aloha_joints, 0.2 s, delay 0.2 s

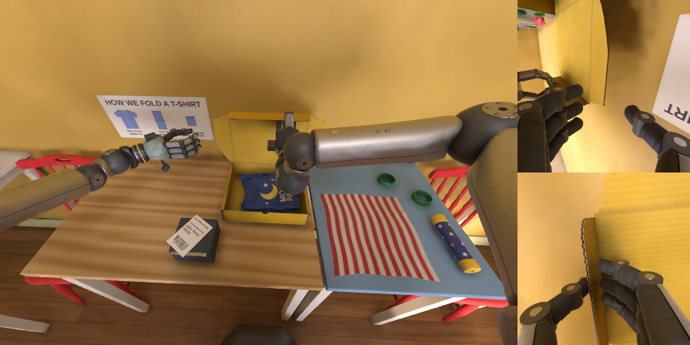R joints 97 23 -106 113 -67 -88 -8, 674 -66 295, 100 -1 -3, -3 1 -100, 8, tips 0 -23 144, 23 2 146, 0 3 145, -23 3 145. L joints 66 66 -89 86 16 37 -10, 684 250 231, 56 -83 1, 83 56 0, 50, tips 0 34 145, 23 -33 146, 0 -33 147, -23 -33 146. Torso joints 685. Base. Head 2 46. Camera 135 5 633, 69 2 -72, 3 -100 0
[1.146, 1.146, -1.559, 1.508, 0.286, 0.641, -0.180, 0.39, 0.000, 0.034, 0.145, 0.023, -0.033, 0.146, 0.000, -0.033, 0.147, -0.023, -0.033, 0.146, 1.687, 0.410, -1.847, 1.976, -1.176, -1.536, -0.131, 0.06, 0.000, -0.023, 0.144, 0.023, 0.002, 0.146, 0.000, 0.003, 0.145, -0.023, 0.003, 0.145, 0.685, 0.000, 0.000, 0.000, 0.030, 0.801]

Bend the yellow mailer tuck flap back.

[1.147, 1.147, -1.559, 1.510, 0.286, 0.640, -0.179, 0.39, 0.000, 0.035, 0.145, 0.023, -0.033, 0.147, 0.000, -0.033, 0.146, -0.023, -0.032, 0.147, 1.378, 0.548, -1.373, 2.116, -1.216, -1.555, -0.510, 0.45, 0.000, -0.045, 0.144, 0.023, 0.032, 0.147, 0.000, 0.031, 0.147, -0.023, 0.032, 0.147, 0.684, 0.000, 0.000, 0.000, 0.029, 0.802]
